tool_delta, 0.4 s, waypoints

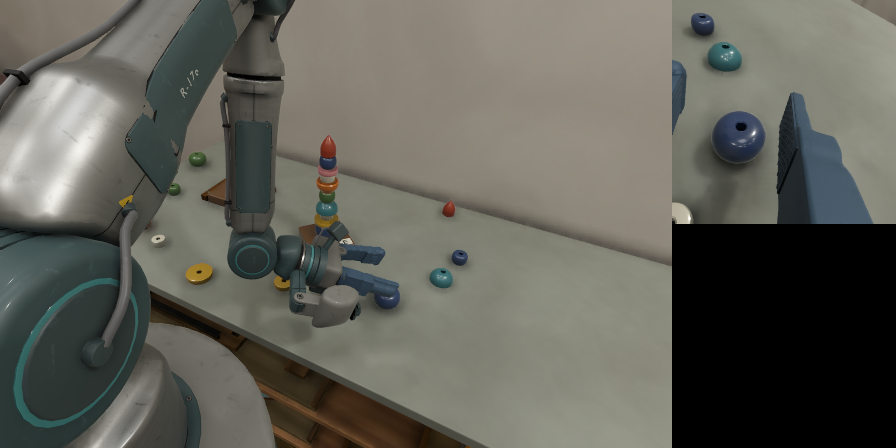R 110 493 475, 91 40 8, 9 0 -100, 69. Base. Camera 1352, 2 60 80, 100 -4 0

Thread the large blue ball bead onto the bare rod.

R487500531500500500500 B500499500
